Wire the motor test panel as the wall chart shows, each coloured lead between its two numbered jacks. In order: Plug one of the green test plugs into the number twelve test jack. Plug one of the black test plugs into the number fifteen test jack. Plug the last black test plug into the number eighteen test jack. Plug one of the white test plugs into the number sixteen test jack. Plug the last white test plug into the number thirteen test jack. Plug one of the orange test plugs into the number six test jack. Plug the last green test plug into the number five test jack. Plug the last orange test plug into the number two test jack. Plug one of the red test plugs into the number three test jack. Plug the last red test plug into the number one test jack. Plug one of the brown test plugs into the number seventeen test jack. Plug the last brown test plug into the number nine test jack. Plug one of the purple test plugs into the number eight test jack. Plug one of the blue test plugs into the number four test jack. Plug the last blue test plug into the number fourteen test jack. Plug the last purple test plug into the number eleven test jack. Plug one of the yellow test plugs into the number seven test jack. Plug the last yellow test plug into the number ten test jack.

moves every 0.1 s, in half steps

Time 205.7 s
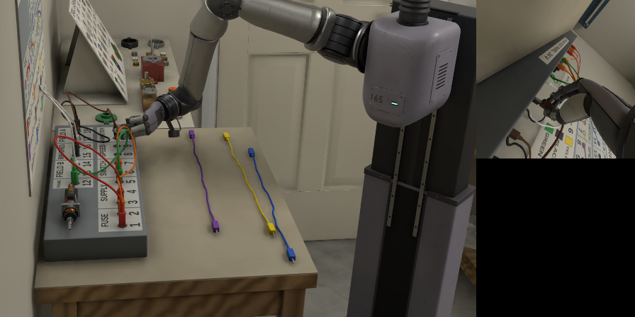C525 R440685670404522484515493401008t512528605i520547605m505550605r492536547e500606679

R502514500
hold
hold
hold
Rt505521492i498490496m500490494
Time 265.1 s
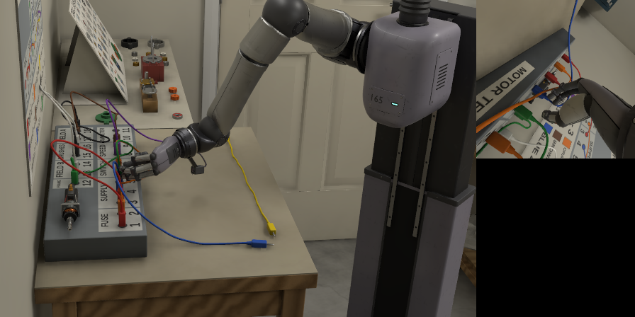C525 R452681617403524508492500400021t513523605i523557606m505556605r491534556e529602634

Ri499499500
Ri497498499
hold
R504496500t500498500i499501499m500501500
R506488501
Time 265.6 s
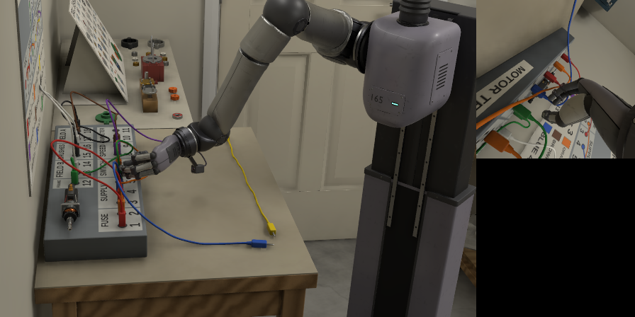C525 R452681617403524508492500400021t513522605i520556605m505556605r491534556e529602634

R510476501m500501500
R520458498498498498500
R530442495495496494500
R541438489490492485500
R551442486485486476500
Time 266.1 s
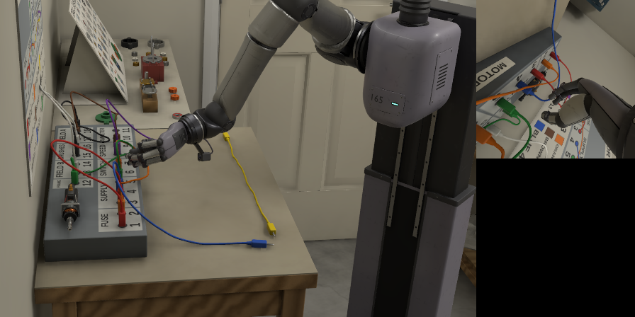C525 R456673616404528505495497400023t513521605i520557605m506557605r491534556e533595636

R560456481478480464500
R566470476473476453500
R571480472472474445500
R575486467471472441500
R577488467475474438500
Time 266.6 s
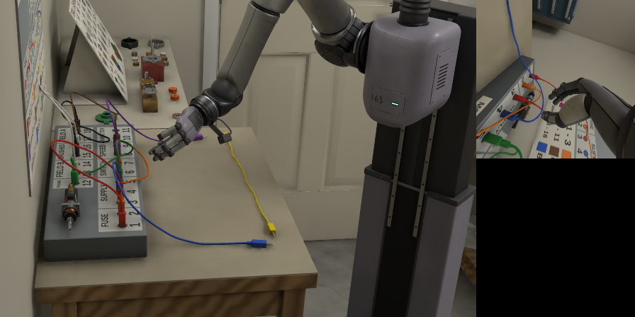C525 R469669610419556484506480402023t513521605i520557605m506557605r491534556e532581649

R579488465479474436500
R578490463484476433500e461470603
R580492461488478431500
R582492459492480430500
R586494456498482432500
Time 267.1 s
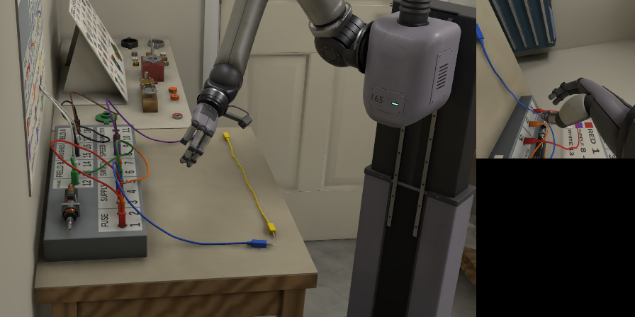C525 R485669603454583468508468406023t513521605i520557605m506557605r491534556e526575667

R589494454504484431500
R593498451510486432500
R595506449517490434500
R595518449521494435500
R591534448528500441500
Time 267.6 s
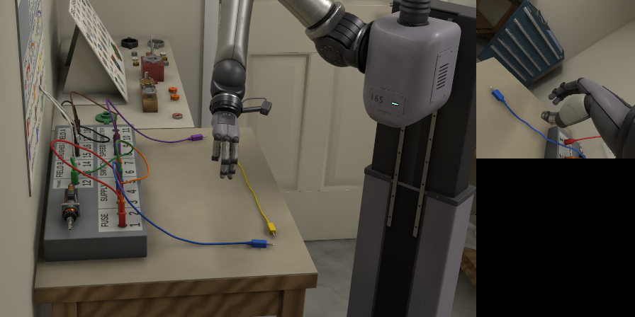C525 R505671594497596474503474404023t513521605i520557605m506557605r491534556e513583681

R587550450532504446500
R577568455531506454500
R572582460528506463500
R555590472521504473500
R536590482
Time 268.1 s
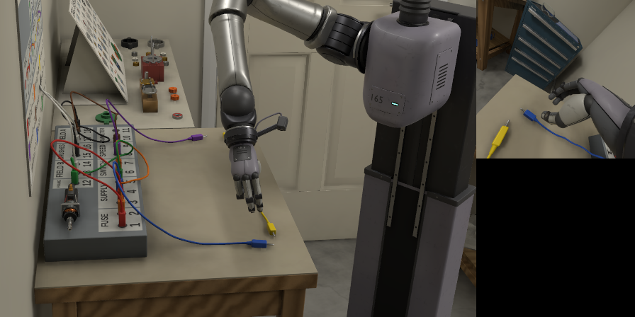C525 R518685587522597492495493400023t513521605i520557605m506557605r491534556e503600675

R519576492
R510558497
R506534499
hold
hold
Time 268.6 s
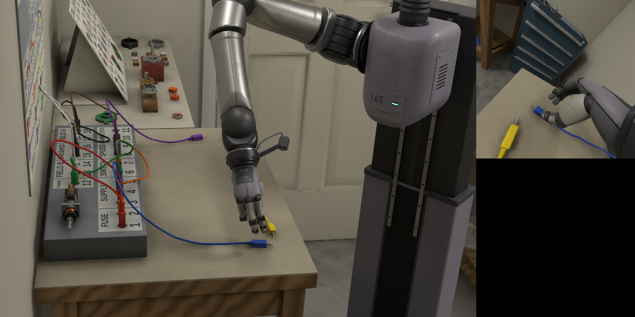C525 R520694586524597493494494400023t513521605i520557605m506557605r491534556e503605668

hold
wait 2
R502512498
R500524498502498500500
R498540496
R498546496502496500500
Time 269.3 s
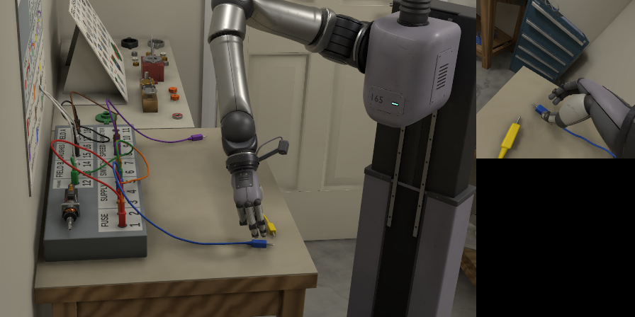C525 R520697586524597494495495400023t513521605i520557605m506557605r491534556e502607667

R498544498
R500534498
hold
R502508500
hold
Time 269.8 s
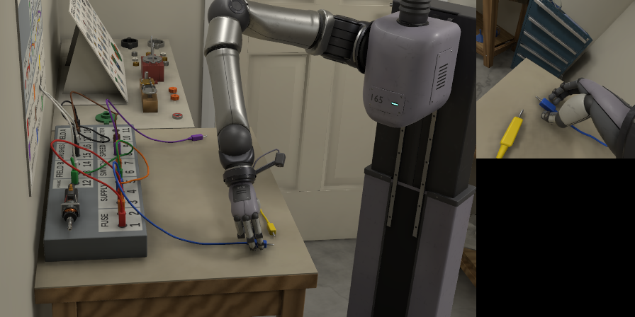C525 R519703585524597495496495400023t513521605i520557605m506557605r491534556e501613666

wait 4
R502502500
hold
hold
hold
Rt500505500i500496500m500495500
hold
hold
Rt500505500i499496500m500495500
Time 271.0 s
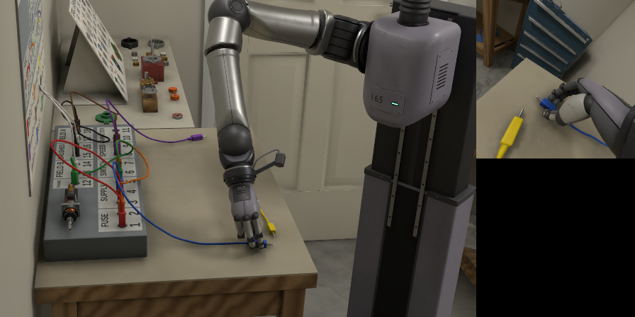C525 R519703585524597494496495400015t513526605i520554605m506553605r491534556e501613666

R502500502t500504500
Rt500504500i500496500m500495500
Rt499500500i500496500m499500500
Rt500505499i500499500m499498499
Rt501514495i499496498m499494497r500500498
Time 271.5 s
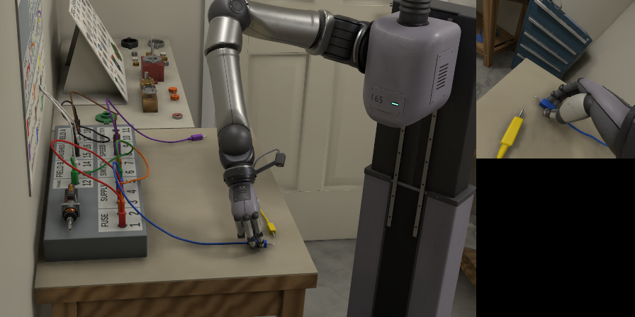C525 R519703586524597494496495400011t512527605i520550605m505551605r491534556e501612666

R502502500t503523491i498492497m500490496
Rt503524490i498490496m500488495r500500497
Ri498489496
Rr500500498
Rr500500498
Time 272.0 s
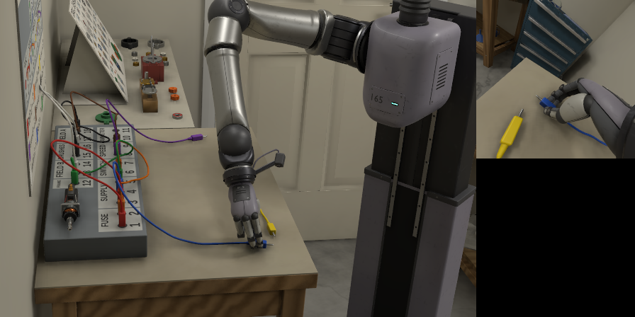C525 R519703586524597494496495400008t513530604i519550605m506550605r491534552e501613666

R504496500r500500498
R504490500
R502472502500500502500r500500498
R496446504501500506500t501516494i499493497m498492496r500501498
R485418512502500514500r500501498
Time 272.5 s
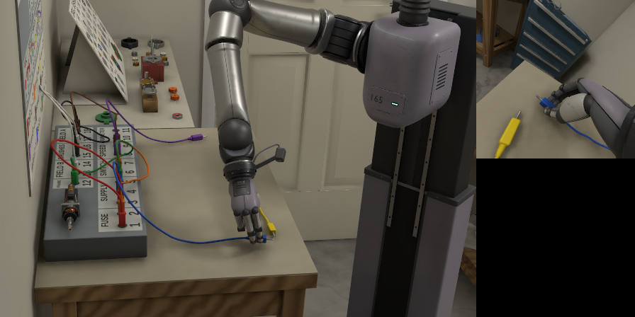C525 R519699586523597495496495400008t513530604i519551605m506550605r491534549e501610667

R472394521503502524500r500501498
R459376531504504536500
R446368538503504546500r500501499
R439364545504506552500t501518493i499491497m500491496r500501499
R433364548504506556500t501520492i499490497m500490496
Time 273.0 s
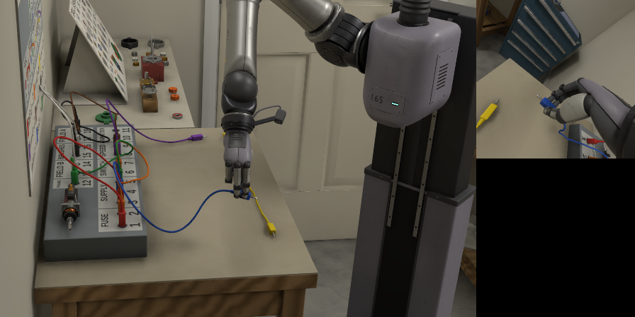C525 R509676592498600496496496400008t513530604i519551605m505550605r491536547e513586671

R427368552506506556500t502522490i499489496m500489495e609390538
R422378555506506558500e610408534
R414402560506506558500e623422500
R401430568506506558500e650438441
R392456575506508556500t501519492i498491497m498490495e655468390
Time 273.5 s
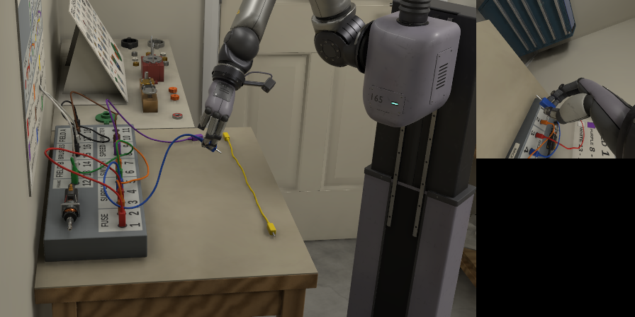C525 R491657603462592500493497400008t513530604i520550605m506550605r491536547e535567674

R380474580506506556500t501515494i498493498m498492496e632502364
R376486582505506558500t501518493i498492497m499491495e587534363
R370490583505504558500t502520492i498490497m499490495e535548385
R367494583503506560500t501518493i499491497m500491496e487548421
R367496585505506560500t501520492m499490496e456550445
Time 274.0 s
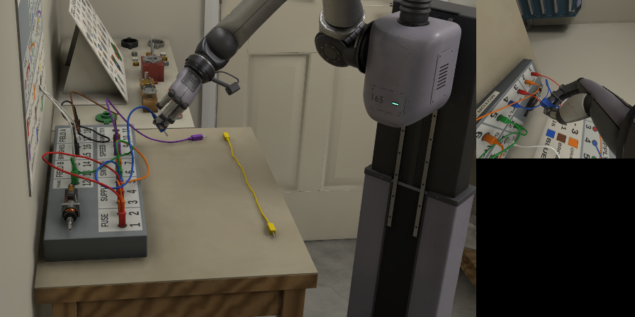C525 R466655619432573504491496401008t513530604i520550605m505550605r491536547e551571652

R367500587505506560500t502522490i498489496m500489495e436558453
R367502589507506560500e424568454
R369504589507506560500
R371506587506506558500
R376516582506506554500
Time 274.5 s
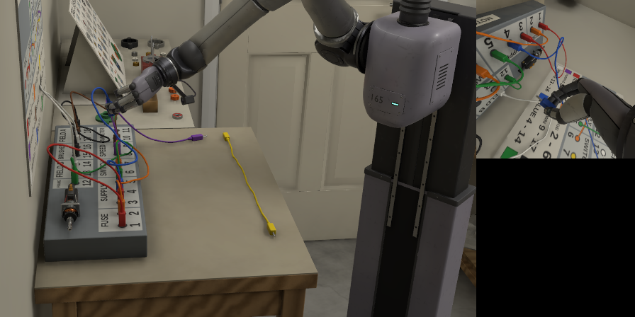C525 R440654635410543508489495401008t513530604i519550605m506550605r491536547e536583644

R387534571505506546500
R407562553504504536500
R429590534503504524500
R454606517502502514500
R473608507
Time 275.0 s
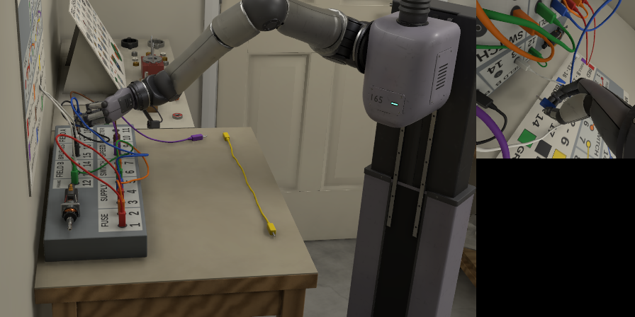C525 R424668643404525511487495401008t513530604i519550605m506550605r491536547e519602643

R486594502t501515495i500493497m499491496r500501500
R494568501
R500542500
R502522500m498492496
hold
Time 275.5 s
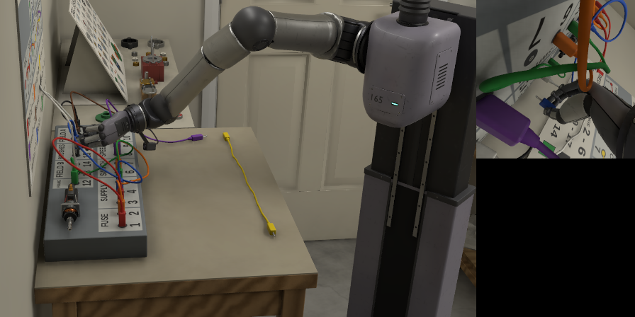C525 R422679643404524511487495401008t513529605i520550604m505550605r491537547e514612644

hold
hold
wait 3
R504496500
R504494500
hold
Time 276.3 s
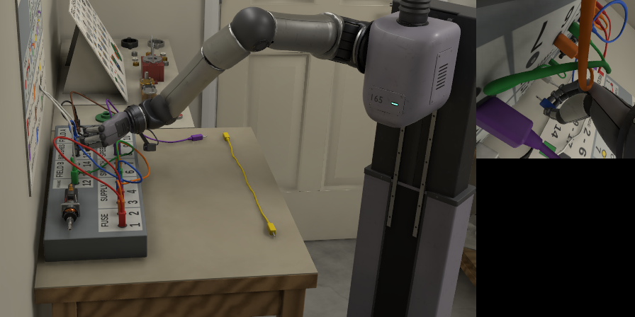C525 R422679643404525511487495401008t513529605i520550604m504549605r491537547e513613644

hold
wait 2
R500506500502500502500
R500516500504500502500
R500526500506500501500
R500530500508500501500
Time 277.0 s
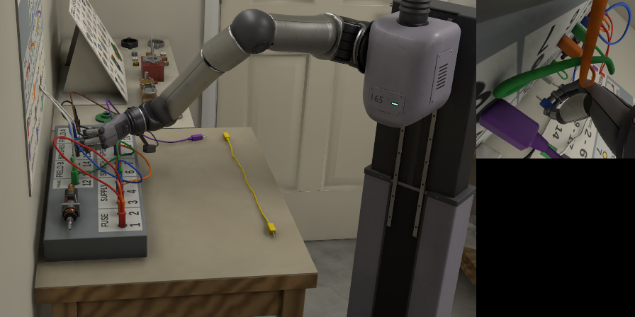C525 R422681643404524511487496401008t513529605i520550604m504549605r491537547e513614643

R500528498
R500524500
R502518498
R502514500
hold
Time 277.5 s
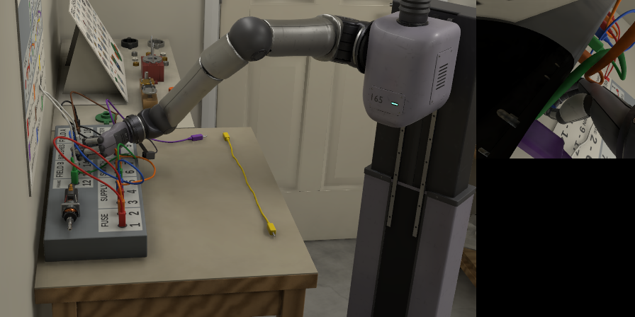C525 R422686643404524512487499401008t513529605i520550604m504549605r491537547e512618643

hold
Rt502519492i498492497
Rt502522491i498491497m500491496
Rt503524489i498490496m500489495
Rt503523490
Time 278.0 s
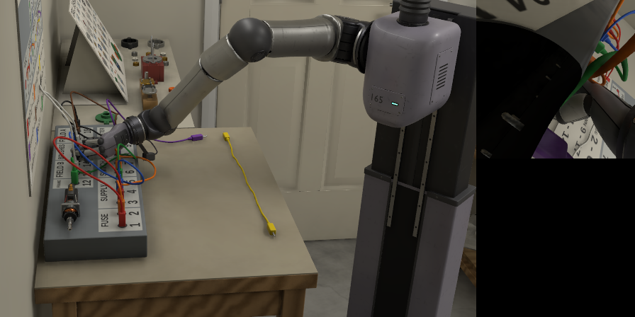C525 R422686643404524512487499401008t512530604i519550605m505550605r491537547e512619643

Rt504527487i498487495m500487494
R502504500488500499500t506538476i497481491m499481489r500499500
R502510502477500497500t507539474i497480490m499480488
R502516504475500497500t507539474i497479490m498479488
R502522504479500496500
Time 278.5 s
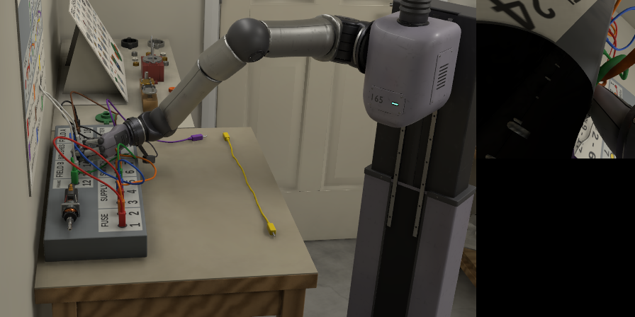C525 R422687644404526510487491401007t512531604i519550604m505550605r491536547e511619645

R500524504485500496500
R500528504487500495500
R500528504
R500526504493502495500t510538475m499477486
R500512504500502498500
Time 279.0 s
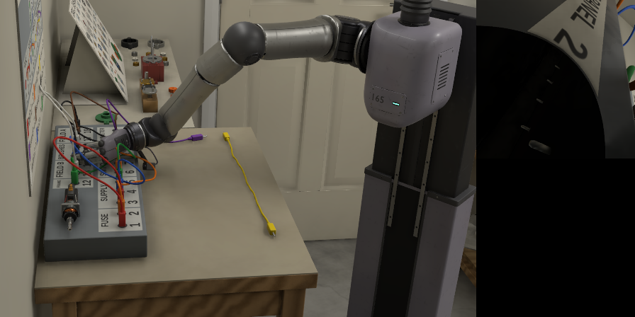C525 R422690643404527507488483402006t508532603i517550605m505551605r491536547e509622647

R500504504504502500500
R500502504
R500502504506500499500
hold
hold
